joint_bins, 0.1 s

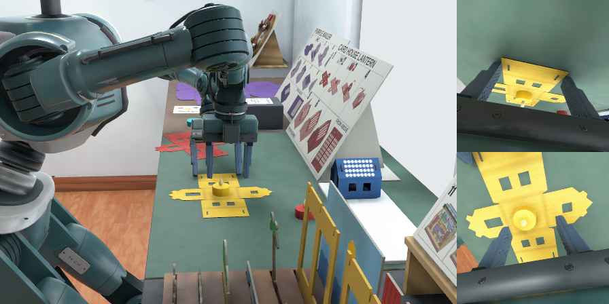R joints 109 19 -113 110 -76 69 -7, 372 -31 51, -3 0 -100, 100 3 -3, 66. L joints 69 54 -83 126 85 -57 -21, 355 79 16, 2 -54 -84, 100 3 0, 89. Torso joints 298. Base. Camera 295 -1165 462, 7 95 -31, 100 -7 0

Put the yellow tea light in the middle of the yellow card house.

123 124 130 106 136 137 110 152 129 128 129 128 130 127 128 201 128 128 128 128
